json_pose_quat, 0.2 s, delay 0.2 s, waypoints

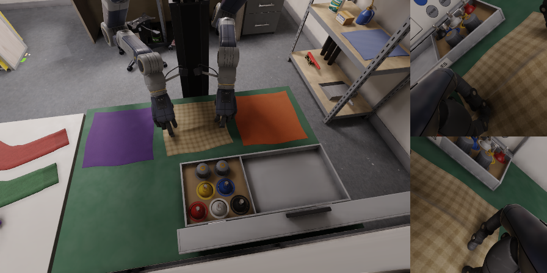R 339 -123 15, 1 7 -100, 100 9 2, 37, tips 15 11 124, 23 47 124, 6 80 125, -10 40 65, -21 39 59. L 341 55 12, 1 -7 -100, -99 12 -2, 2, tips 15 -34 121, 23 -42 123, 6 -59 121, -10 -40 63, -21 -39 56. Base. Camera 798 -57 638, -53 7 -84, 14 99 -1
{"right": {"position": [0.339, -0.123, 0.015], "rotation": [0.020, -0.673, -0.739, -0.029], "gripper": 0.037, "thumb": [0.015, 0.011, 0.124], "index": [0.023, 0.047, 0.124], "middle": [0.006, 0.080, 0.125], "ring": [-0.010, 0.040, 0.065], "little": [-0.021, 0.039, 0.059]}, "left": {"position": [0.341, 0.055, 0.012], "rotation": [0.021, 0.663, -0.748, 0.030], "gripper": 0.002, "thumb": [0.015, -0.034, 0.121], "index": [0.023, -0.042, 0.123], "middle": [0.006, -0.059, 0.121], "ring": [-0.010, -0.040, 0.063], "little": [-0.021, -0.039, 0.056]}, "base": [0.000, 0.000, 0.000]}

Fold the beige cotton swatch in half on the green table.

{"right": {"position": [0.339, -0.124, 0.011], "rotation": [0.021, -0.673, -0.739, -0.029], "gripper": 0.000, "thumb": [0.018, 0.048, 0.116], "index": [0.019, 0.035, 0.118], "middle": [0.006, 0.060, 0.121], "ring": [-0.010, 0.040, 0.060], "little": [-0.020, 0.040, 0.055]}, "left": {"position": [0.341, 0.055, 0.009], "rotation": [0.022, 0.659, -0.751, 0.030], "gripper": 0.000, "thumb": [0.018, -0.052, 0.115], "index": [0.019, -0.035, 0.119], "middle": [0.006, -0.049, 0.120], "ring": [-0.010, -0.041, 0.059], "little": [-0.021, -0.040, 0.053]}}
